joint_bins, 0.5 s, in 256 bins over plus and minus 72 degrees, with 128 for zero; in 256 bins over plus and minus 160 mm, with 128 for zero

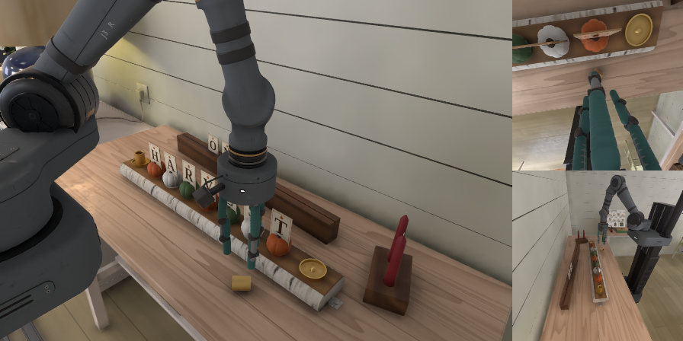R joints -35 79 34 130 -4 19 -84, 395 -108 106, 0 1 -100, 57 -82 -1, 54. Torso joints 842. Base. Camera 22 -456 570, 66 57 -49, 67 -74 3

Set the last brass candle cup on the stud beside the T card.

125 131 136 132 131 113 121 107 128 128 128 128
